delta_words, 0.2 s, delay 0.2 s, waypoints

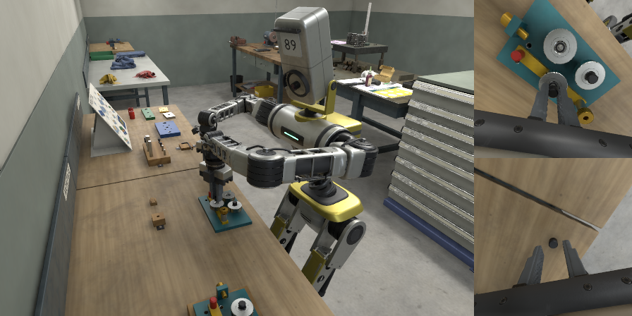R -122 653 1261, 0 100 0, 51 0 86, 32. L -73 621 955, 0 100 0, 77 0 -64, 15. Base. Camera 690, 0 44 90, 100 0 0

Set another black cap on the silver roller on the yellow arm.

R down 9 tipaway 0 L down 9 tipaway 0 close 15 B500500500
